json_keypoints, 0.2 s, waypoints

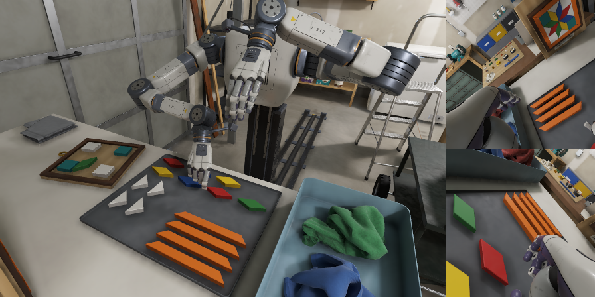R 490 -9 46, -1 1 -100, 90 43 0, 30, tips 16 15 107, 16 78 108, 6 43 74, -10 40 66, -21 39 60. L 525 113 359, 0 0 -100, -100 0 0, 96, tips 15 12 123, 21 -106 124, 4 -106 125, -13 -107 122, -28 -104 102. Base. Camera 1102 347 608, -77 -37 -52, -45 89 3
{"right": {"points": [491.0, -10.1, 165.8, 467.6, -20.1, 45.8, 513.1, 1.4, 45.7], "thumb": [15.7, 15.5, 107.2], "index": [15.8, 78.4, 107.8], "middle": [6.3, 43.3, 74.1], "ring": [-9.6, 40.0, 65.6], "little": [-21.3, 39.4, 59.9]}, "left": {"points": [525.6, 112.7, 479.4, 467.5, 112.7, 359.5, 583.5, 112.7, 359.3], "thumb": [15.1, 12.0, 123.1], "index": [21.1, -105.7, 124.2], "middle": [4.0, -106.2, 125.3], "ring": [-12.5, -106.9, 121.5], "little": [-28.1, -104.4, 102.2]}, "base": [0.0, 0.0, 0.000]}

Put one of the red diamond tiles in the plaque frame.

{"right": {"points": [481.7, 26.3, 156.8, 458.6, 16.8, 36.7, 505.3, 36.4, 36.8], "thumb": [15.4, 15.4, 107.4], "index": [15.6, 78.4, 107.7], "middle": [6.3, 43.7, 73.4], "ring": [-9.6, 40.0, 65.7], "little": [-21.1, 39.3, 60.0]}, "left": {"points": [525.4, 112.7, 479.4, 467.3, 112.7, 359.4, 583.3, 112.6, 359.4]}, "base": [0.1, 0.0, 0.000]}
